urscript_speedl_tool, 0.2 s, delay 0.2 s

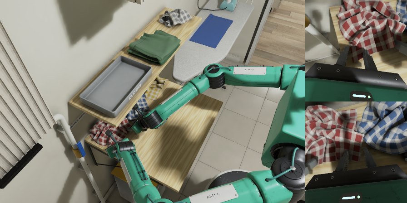R -121 1093 738, -55 76 34, 53 0 85, 40. L -202 1093 616, -37 77 52, 81 0 58, 40. Base. Camera 1110, -1 77 64, 100 1 0

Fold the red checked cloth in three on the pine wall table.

speedl(in_tool([0.000, 0.000, 0.008, 0.00, 0.00, 0.00]), a=5) # right
rq_move(162) # right
speedl(in_tool([0.001, 0.004, 0.007, 0.00, 0.00, 0.00]), a=5) # left
rq_move(162) # left
set_base([0.000, 0.000, 0.00])
